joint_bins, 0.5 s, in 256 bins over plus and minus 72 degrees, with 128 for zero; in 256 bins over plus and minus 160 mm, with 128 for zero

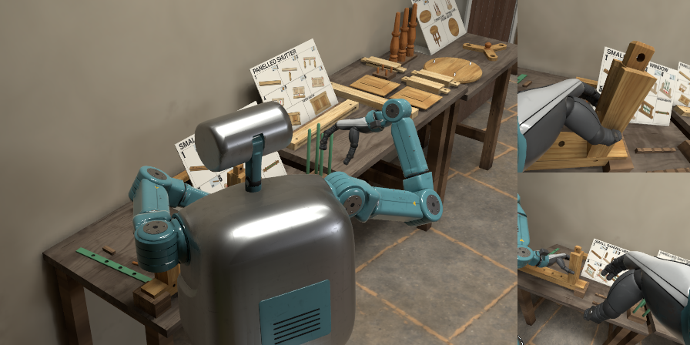R joints 8 61 48 114 106 -97 7, 364 -400 352, -1 47 -88, 93 33 16, 74, tips 15 2 124, 22 91 125, 4 91 126. L joints 95 -10 -120 94 17 -84 -172, 513 -152 163, 53 -68 -51, -80 -61 -2, 56, tips 16 -11 124, 21 -81 125, 5 -83 126. Torso joints 271. Base. Camera -1162 591 1387, 77 -37 -52, -44 -90 0

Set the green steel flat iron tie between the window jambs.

128 128 128 128 128 128 128 196 128 128 128 128 128 128 128 128 128 132 138 132 149 127 116 128 197 127 135 128 128 120 128 128 122 128 128 128 128 128
